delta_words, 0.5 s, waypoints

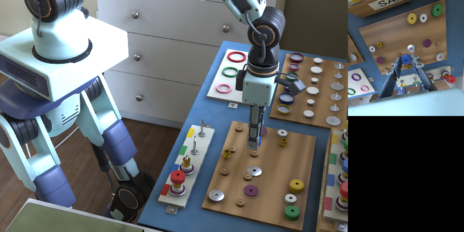R 189 776 909, 2 100 0, -31 0 -95, 31. Base. Camera 873, 0 62 78, 100 0 0

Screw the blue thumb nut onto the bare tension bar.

R left 119 up 7 near 24 tipaway 0 close 12 B500500500
